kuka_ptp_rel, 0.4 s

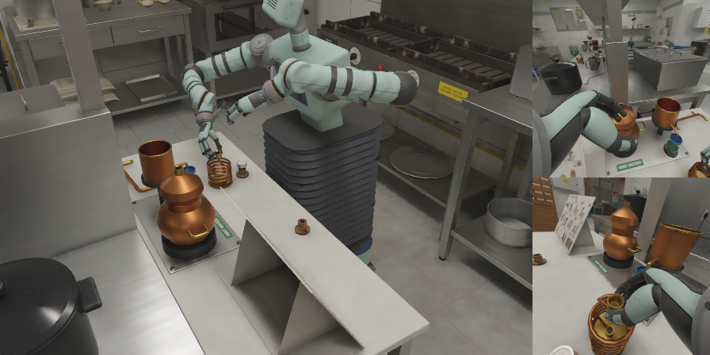R joints 72 48 -63 116 -136 53 -126, 462 41 120, -29 50 -82, 87 50 0, 24, tips 13 20 105, 18 57 105, 3 56 105. L joints 131 115 -99 115 -78 56 -147, 501 318 382, 11 -66 -75, -99 -17 0, 35, tips 12 -16 104, 18 -63 105, 3 -63 105. Torso joints 155. Base. Camera 998 1372 927, -40 -74 -54, -87 50 -3

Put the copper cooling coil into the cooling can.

R: PTP_REL {A1 0.11, A2 -0.03, A3 0.01, A4 -0.02, A5 0.05, A6 0.07, A7 0.02}
R: GRIP(4.4)
R: SET_thumb({thumb_x 2.0, thumb_y 17.1, thumb_z -6.1})
R: SET_index({index_x -0.9, index_y -9.4, index_z -2.7})
R: SET_middle({middle_x 0.9, middle_y -3.7, middle_z -1.9})
L: GRIP(35.0)
